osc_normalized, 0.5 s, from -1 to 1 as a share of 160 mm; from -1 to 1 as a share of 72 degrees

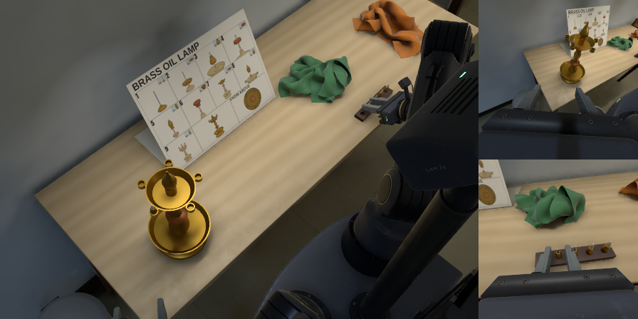R 360 -545 32, 84 -2 -55, -3 -100 0, 27. L 268 373 289, 69 -44 -58, -53 -85 0, 69. Base. Camera -48 428 1199, 39 -39 -84, -70 -71 0

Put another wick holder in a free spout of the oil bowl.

[0.000, 0.000, 0.000, 0.000, 0.000, 0.000, 1.00, 0.000, 0.000, 0.000, 0.000, 0.000, 0.000, -0.26, 0.000, 0.000, 0.000]
